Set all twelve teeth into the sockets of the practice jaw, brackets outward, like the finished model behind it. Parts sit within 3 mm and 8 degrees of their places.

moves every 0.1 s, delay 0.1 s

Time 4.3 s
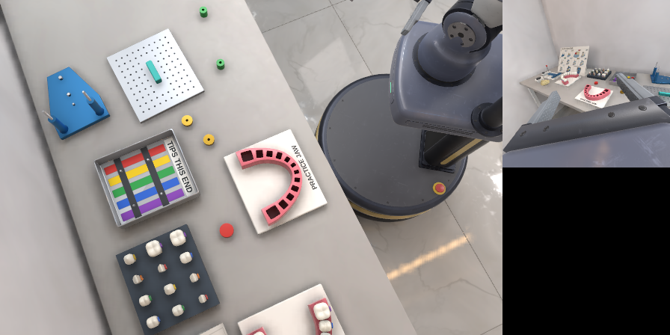C574 R560684378447507415416483551110e636622385

hold
B502502504
B507509513
R499500500 B513518527
B519528540
B524535551
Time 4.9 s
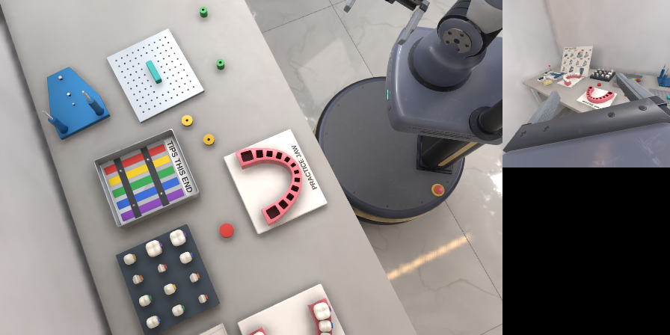C574 R556684366454507412412483544110e630622379

B528541560
B531546568
B533549572
B533551573
B533550573
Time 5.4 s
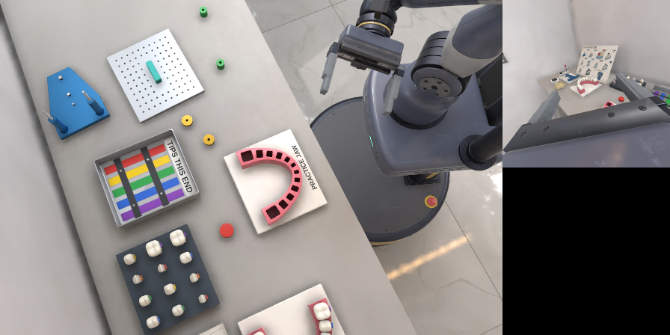C574 R545684322478507403404483521110e614622354

B532548571
B529544565
B526539557
B522532546
B517525537
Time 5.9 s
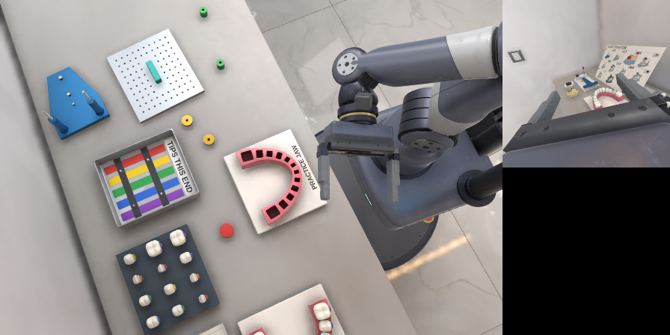C574 R547684282501508400401483498110e606622329

B511515523
B505506510
hold
hold
hold
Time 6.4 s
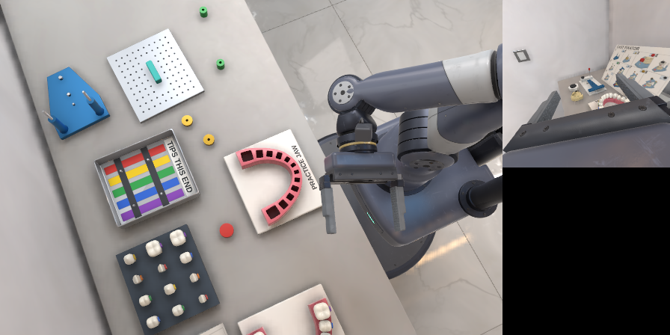C574 R548684275506507400402483493110e605622324

hold
R489502500503499500460
R478505500507498500460
R466509500511497500460
R458512501515496500460
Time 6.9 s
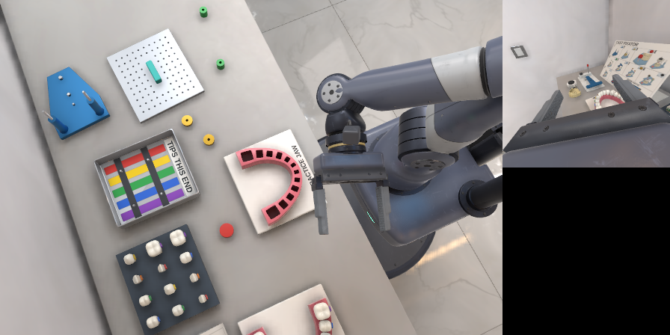C574 R539686274508517402402484489089e597621326

R449514501518496500460
R443516501519496500466
R442519502520495501500
R441521502520495501500
R442521502520496502500
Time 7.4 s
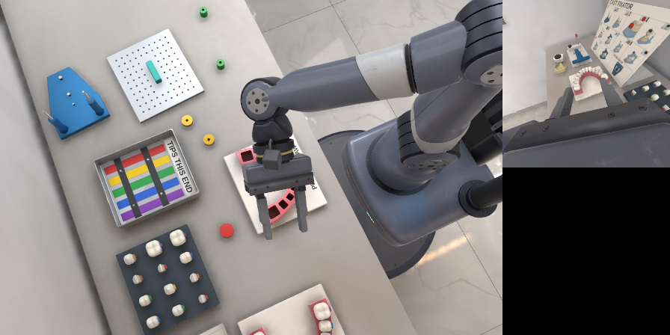C574 R509695275517551416404490474046e571622326

R442522503520496502500
R442525503519495503500
R444527503518495503500
R445531504519496503500
R448534504518496504500
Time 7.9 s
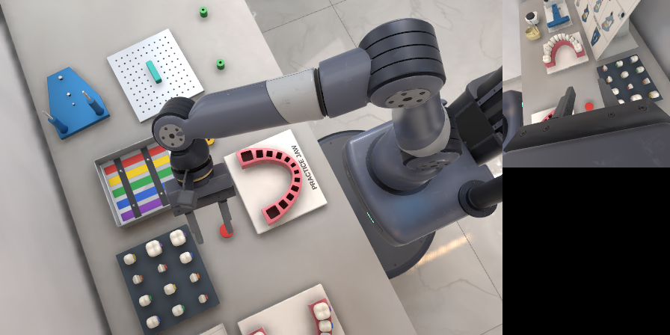C574 R477710276521578441407497463046e543633321

R457535503515496504500
R467534503511497503500
R479530502507499502500
R487527502505500501500
R495519501
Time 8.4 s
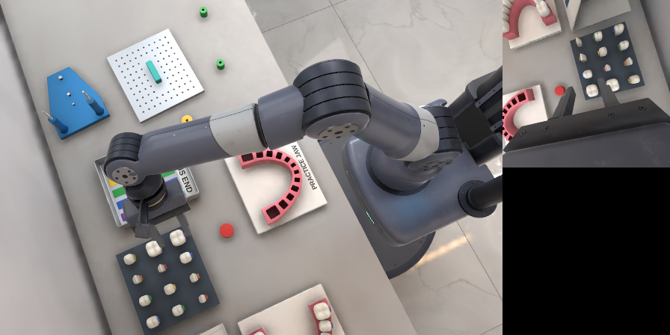C574 R461727277520589458409501458046e527646316

R498513501501500501500
R501507501
R501504500
hold
R501500501
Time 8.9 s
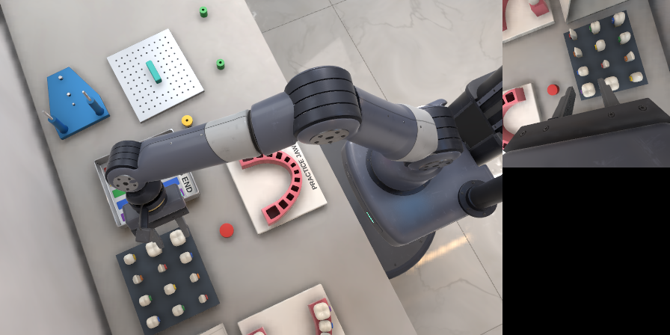C574 R460732277519589459409500458046e525647315

hold
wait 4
R502498501
hold
hold
hold
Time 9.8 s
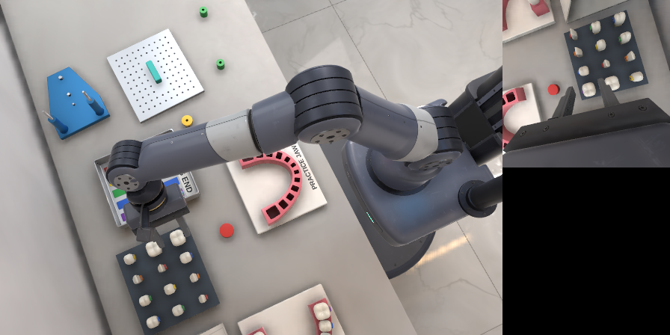C574 R460731277519589459409500458046e526647315

R501505503
R502512505500499500500
R502517504
R501518502
R501517501
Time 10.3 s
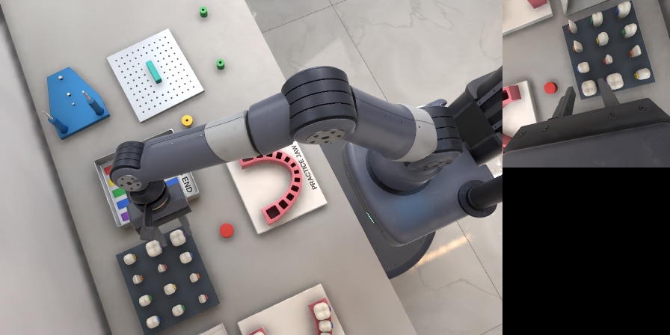C574 R461738278520589459409500458046e524649316

R501515501
R501511501
R501507501
R500504501
R500502500
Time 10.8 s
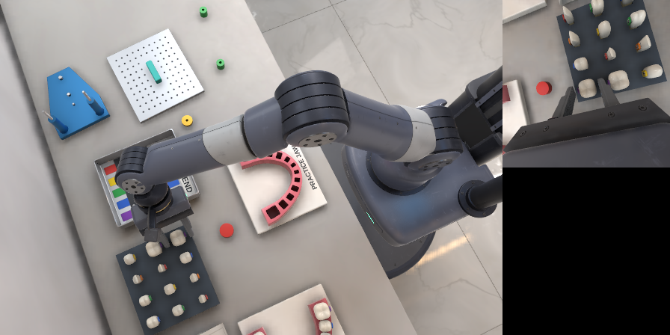C574 R461744279520589459409500458046e522651315

hold
hold
R501499501500500500460
R501499501500500500460
R501499501500500500460
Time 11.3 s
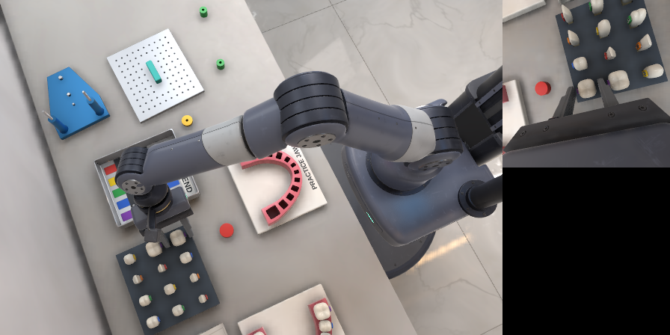C574 R461745279520589459409500458035e522651315

R501499500499500500465
hold
hold
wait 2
R501489501
R502477501
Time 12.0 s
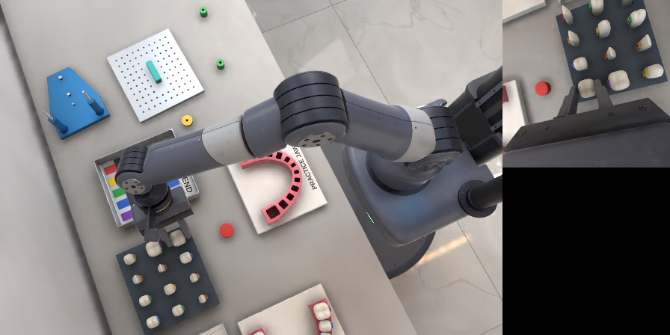C574 R461744278520589458409500458033e522651315

R505466502500503501500
R511462503500509500500
R525465505500520500500
R539473509500531500500
R546481511500536500500
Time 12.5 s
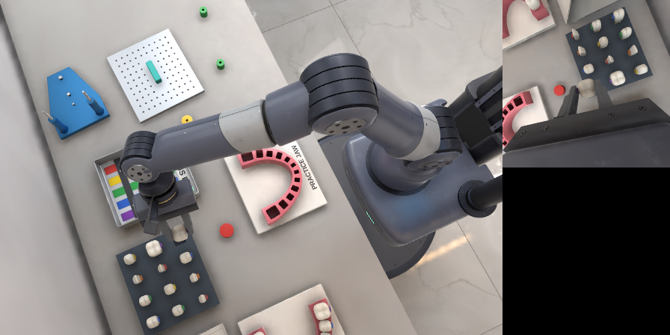C574 R468727280510589455402500478033e541634319

R547488512500537499500
R547494512501537499500
R546498513501536499500
R546500513500536499500
R544502513500534499500
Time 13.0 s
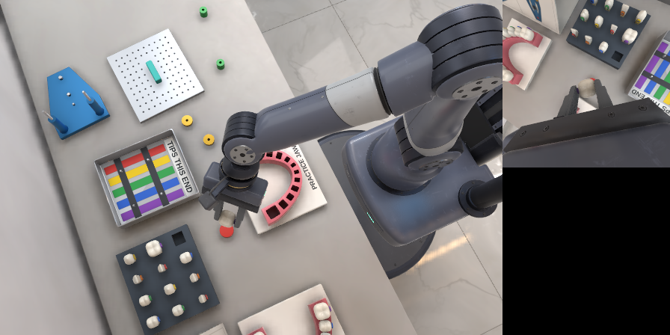C574 R493723287479589460411500546033e577621324

R538504512500529499500
R529505509500523499500
R521505506500517499500
R515504505500512500500
R510505504500508500500
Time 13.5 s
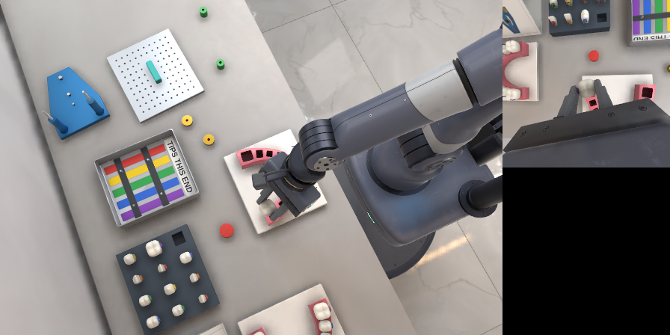C574 R510725292463589473441500580033e595620328

R506505502500505500500
R502504501500503499500
R501503501
R500502501
hold
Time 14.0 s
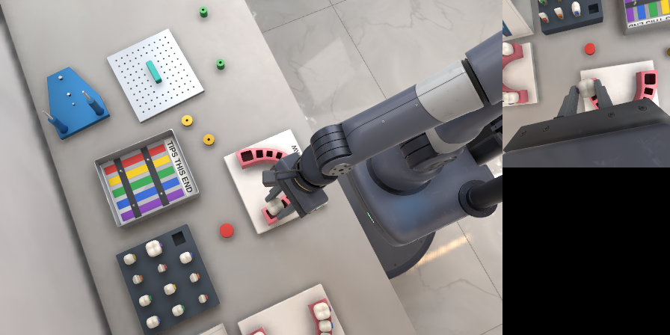C574 R512727293462589475446501584033e595620328

hold
R500500500
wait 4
R499500500
hold
R499500500
hold
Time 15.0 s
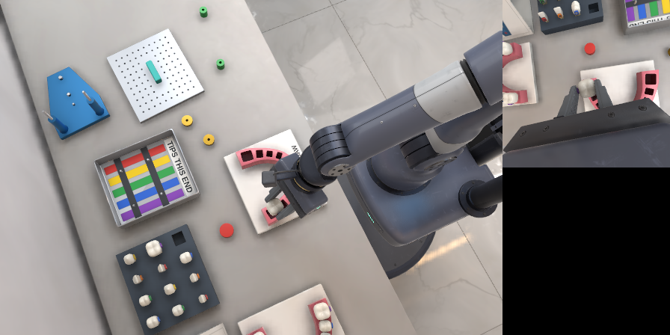C574 R512727293462589475446501584033e595620328

hold
hold
R500504501
R500509501
R499514501
R499515500
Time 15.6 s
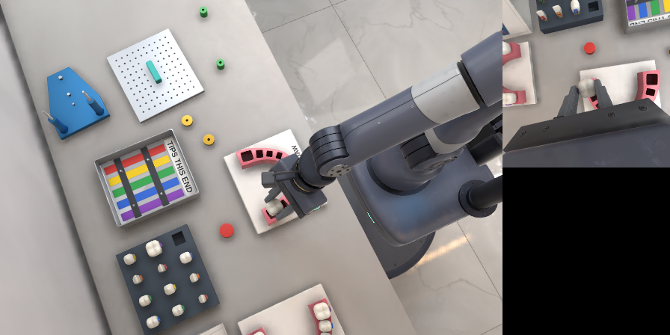C574 R512730293462589475446501584033e591620327

R500515500
R501515501
R500513501
R500511500
R500510500501500501500
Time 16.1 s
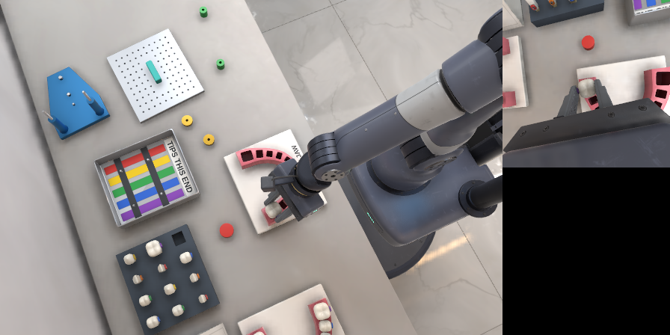C574 R512738293462589475446501584033e584620324

R500508501
R500505501500500500500
R500503500
hold
hold
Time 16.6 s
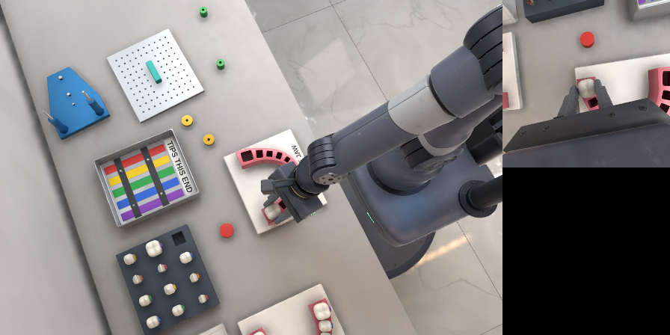C574 R512741293461589476446500584033e581621323

R500501500500500500510
R500501500500500500507
hold
hold
R500494501
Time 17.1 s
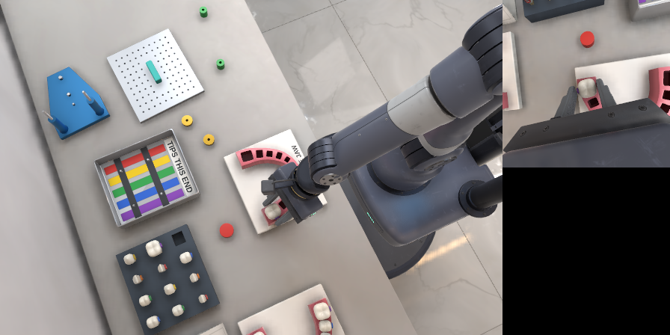C574 R512742293461589476446500584040e580621323

R500485501
R497477499499497500500
R491474495499492500500
R482477491499486501500
R475483487498480502500
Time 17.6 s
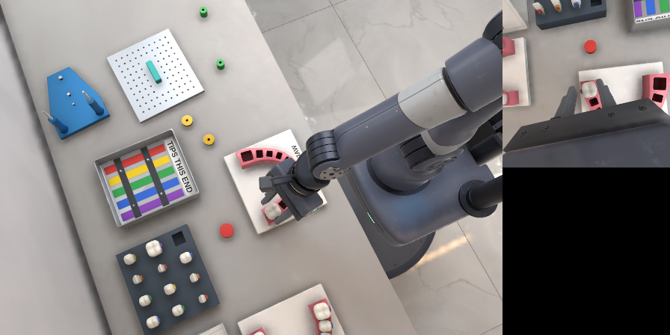C574 R509732291463589472440500580040e587620326

R469490484497474502500
R465493481497470503500
R462495480496467503500
R460497479496464502500
R460499479496463502500
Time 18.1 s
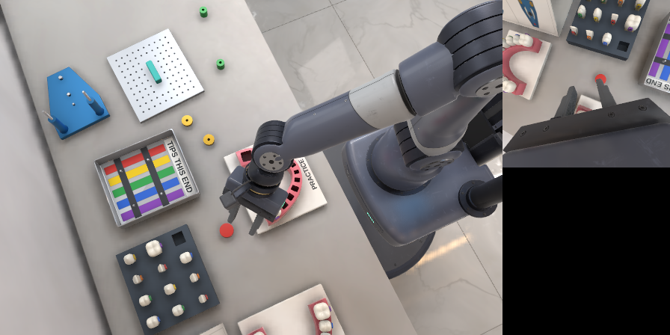C574 R491727281481585452407501538040e563624322

R460502480495464501500
R463504482495466501500
R468505484496470500500
R474507487496475500500
R480509490497481500500
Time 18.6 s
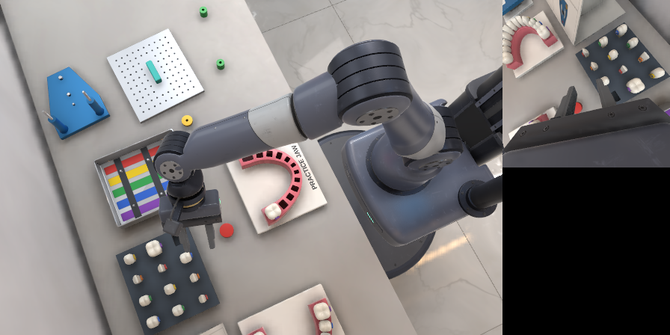C574 R471729271515581444403501475040e532641317

R486510493498486500500
R492510496499492500500
R496507499499497500500
R500504500
hold
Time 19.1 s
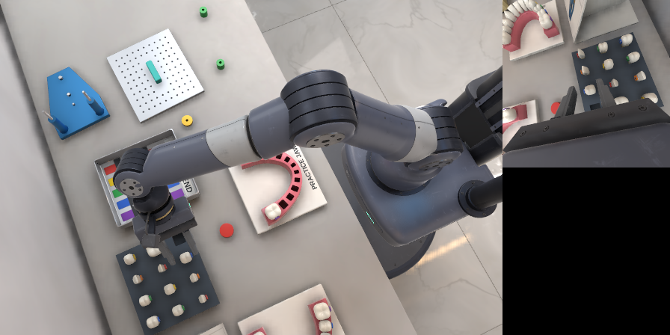C574 R465734268526580445409501458040e524649314

hold
R500500501
hold
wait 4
R502498500
hold
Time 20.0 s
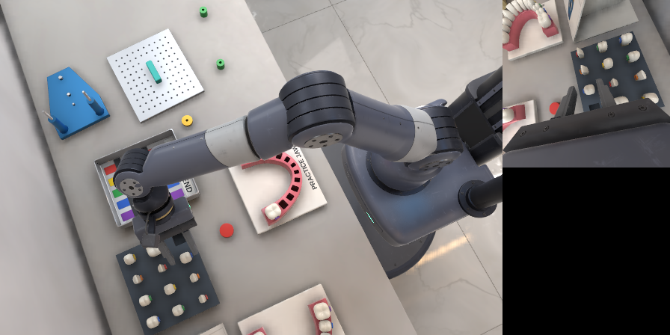C574 R465735268526580445409500458040e524649314

hold
hold
R501506501
R502512501
R501516500
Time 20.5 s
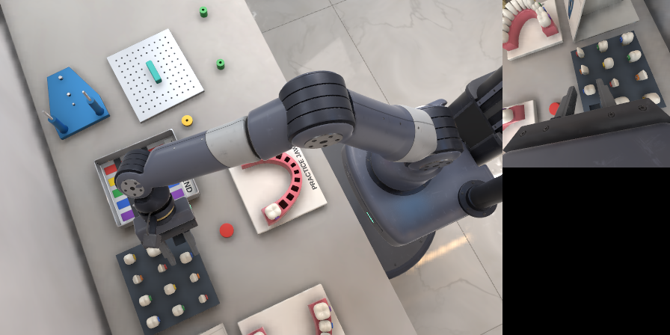C574 R466737268526580445409500458040e523650314

R501516500
R501514501
R501509501
R500505501
R501503500
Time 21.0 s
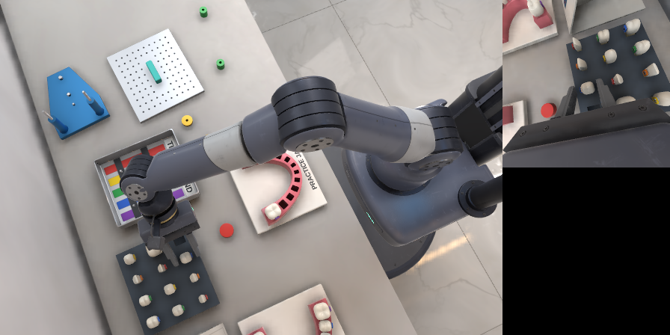C574 R466744268526580445409500458040e521652314

hold
hold
R501499501500500500460
hold
hold
hold
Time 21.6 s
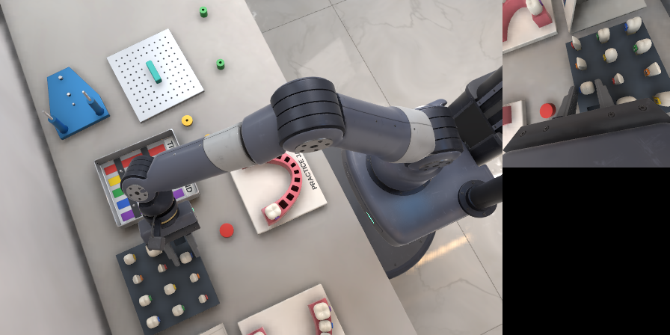C574 R466744268526580445409500458027e521653314

hold
hold
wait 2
R501488500
R501476501
R506465503500503501500
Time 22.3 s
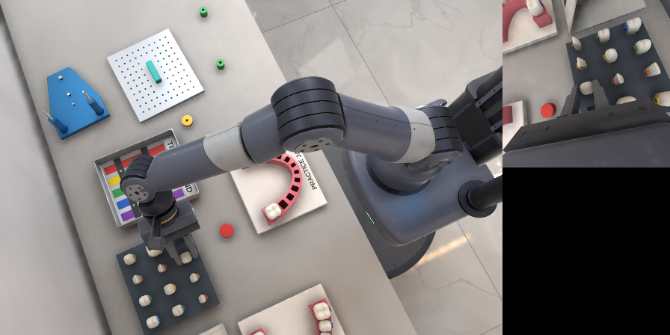C574 R466741268526580445409501458026e522650314

R513460507500509500500
R529464515500519500500
R543473522500529500500
R552482527500534500500
R553490528500535499500
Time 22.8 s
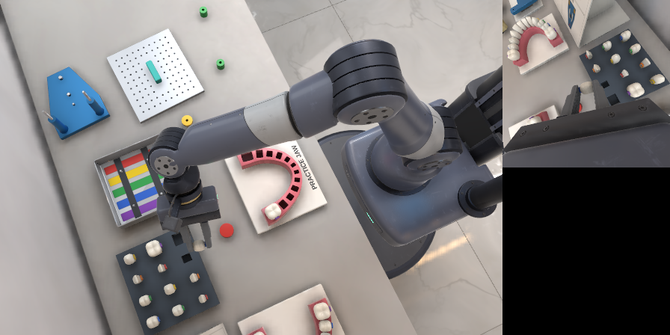C574 R480724276505580440400499492026e551629322

R553496529501535499500
R554499530501535499500
R548502527500532499500
R543504525500529499500
R534505519501522499500
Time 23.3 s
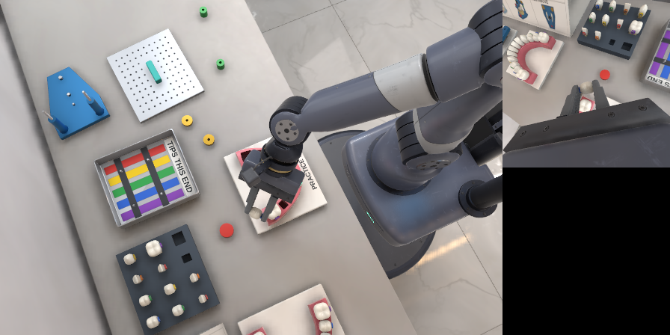C574 R507723291468579448415500553026e592620327

R526506515501517500500
R517507510500511500500
R511507507500507499500
R504505504
R501503501
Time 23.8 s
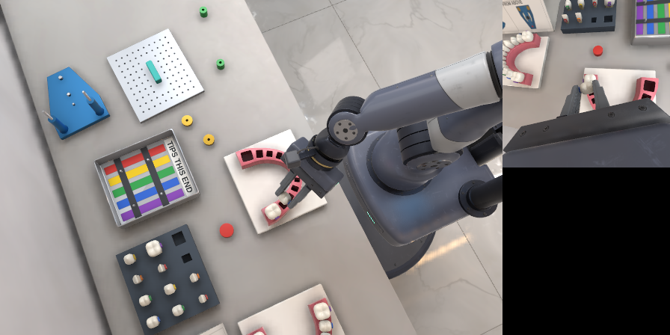C574 R518726297456580458431500573026e605621328

R500502500
hold
hold
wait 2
R499501500
R498501500
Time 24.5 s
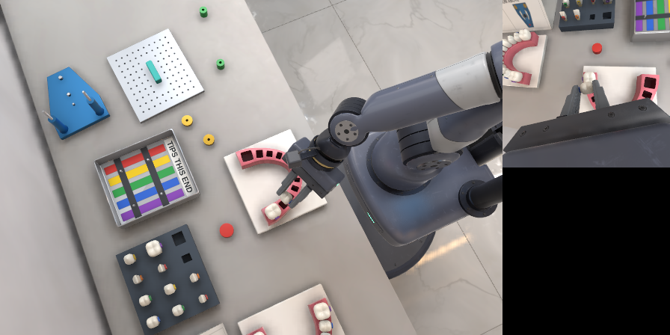C574 R518727297457580458431500573026e604621328

hold
hold
hold
R500504500
R500509499
R500514499500501500500
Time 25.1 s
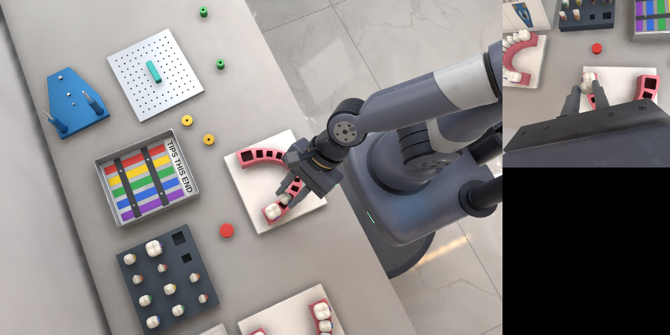C574 R518728297457580458431500572026e601621328

R500516500
R500516501
R500515501
R500514500
R500512500
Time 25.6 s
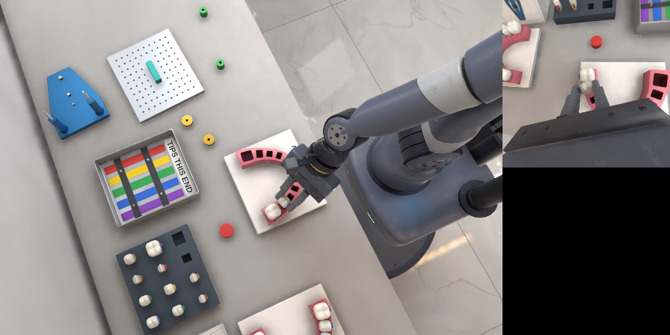C574 R518737297456580459432500573026e590620326

R500510500
R500508501
R500505501
R499503500500500501500
hold
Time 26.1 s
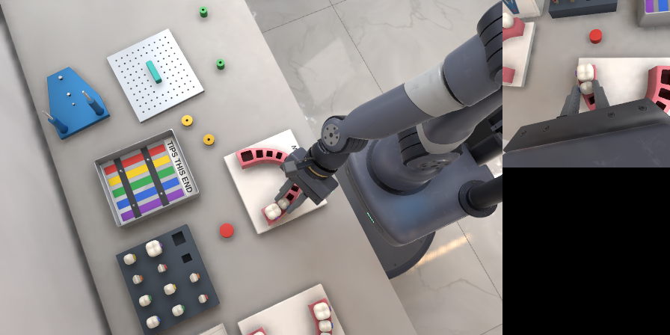C574 R518741297456580459432500573026e584620326

hold
hold
R500501500500500500510
R500501500500500500507
hold
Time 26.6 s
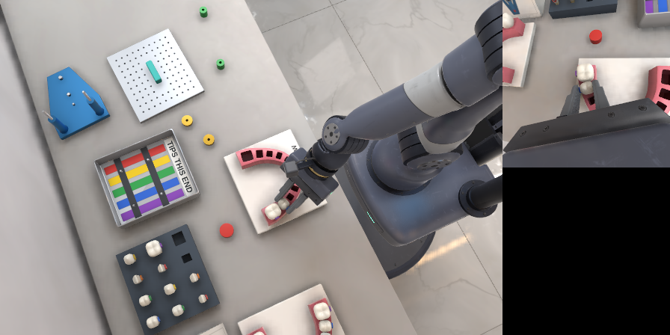C574 R518741297456579458432500573026e584620326

hold
hold
hold
R499498500
R499493500
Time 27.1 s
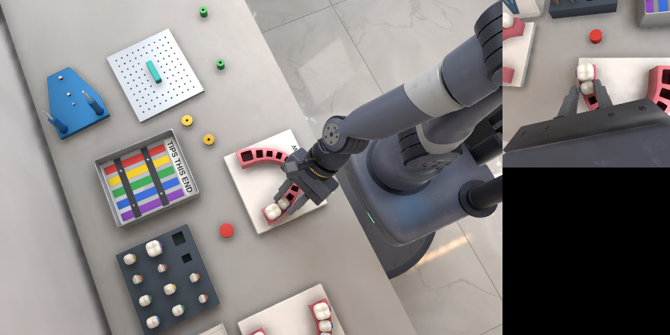C574 R518741297456580459432500573033e584620326

R500486500
R500480500
R491477491500494499504
R476478476500484499500
R464482464500477500500
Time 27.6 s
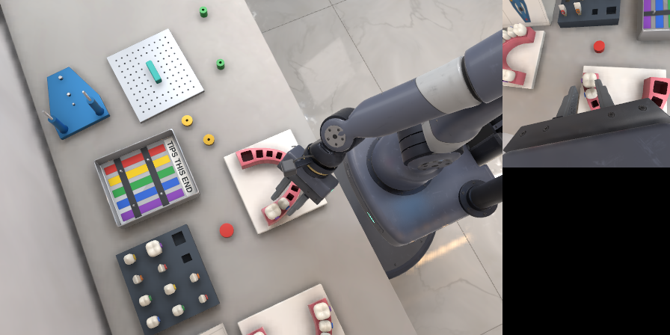C574 R513731292461580454424500565037e590620327

R460488459500475500500
R458492457500473500500
R459496459499473500500
R459498458499473500500
R459499459499474501500
